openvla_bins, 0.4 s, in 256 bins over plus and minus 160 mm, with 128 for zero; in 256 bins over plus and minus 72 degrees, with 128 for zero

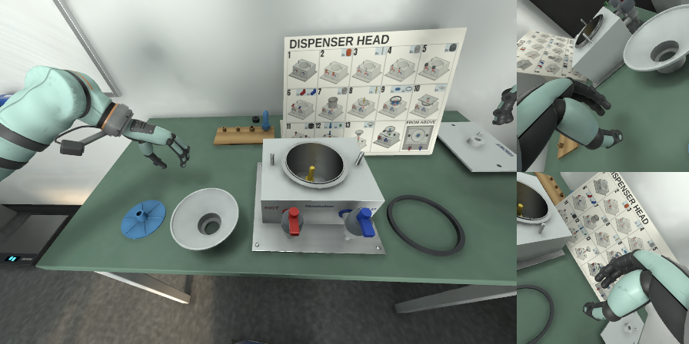R 369 -65 256, 5 67 74, -28 -71 65, 32, tips 12 17 104, 20 61 105, 5 61 106. L -200 -21 431, 10 65 75, -98 19 -3, 32, tips 13 -17 104, 20 -62 105, 6 -62 105. Base. Camera 389, -5 -66 -75

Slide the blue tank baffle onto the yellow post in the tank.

128 128 128 128 128 128 101 128 128 128 128 128 128 128 128 128 120 143 145 128 128 128 103 128 128 128 128 128 128 128 128 128 128 128 128
